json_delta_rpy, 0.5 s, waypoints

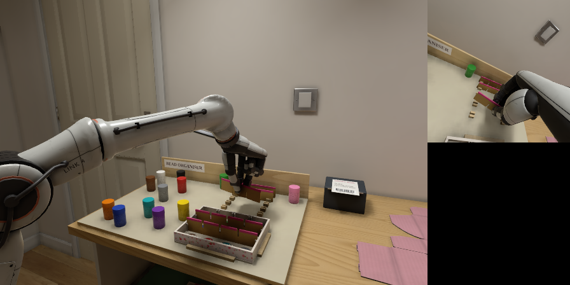R 692 -212 96, 8 2 -100, 96 -27 7, 0, tips 22 59 176, 33 76 178, 10 76 177, -14 61 80, -31 60 72. Base. Camera -26 -471 410, 88 42 -22, 43 -90 -2

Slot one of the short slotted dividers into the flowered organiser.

{"arm": {"position": {"x": -64.4, "y": 17.6, "z": 6.7}, "rotation": {"roll": 2.7, "pitch": 5.4, "yaw": -32.8}, "thumb": {"thumb_x": 3.9, "thumb_y": 32.1, "thumb_z": -14.3}, "index": {"index_x": -3.5, "index_y": -15.5, "index_z": -6.5}, "middle": {"middle_x": -2.0, "middle_y": -14.0, "middle_z": -7.4}, "ring": {"ring_x": -0.2, "ring_y": 0.3, "ring_z": -0.2}, "little": {"little_x": 0.5, "little_y": 0.0, "little_z": -0.1}}}
